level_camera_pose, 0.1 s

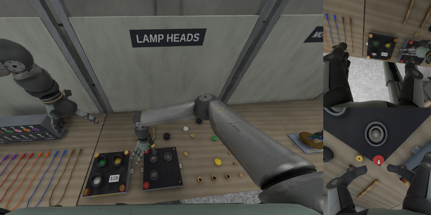R -95 700 286, 0 100 0, -67 0 -74, 41, tips 0 -30 129, 23 101 131, 0 28 131, -23 102 129. L -381 410 286, 1 100 -1, 98 0 18, 126, tips 0 76 145, 23 -74 147, 0 -74 147, -23 -74 147. Base. Camera 800, 0 73 69, 100 0 0
R476675322500600500433500426041t500500500i500500500m500500500r500500500 L405603321501600499598500518126t500500500i500500500m500500500r500500500 B500500500

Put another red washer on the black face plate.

R487672322500600500436500423041i500502498m500499500
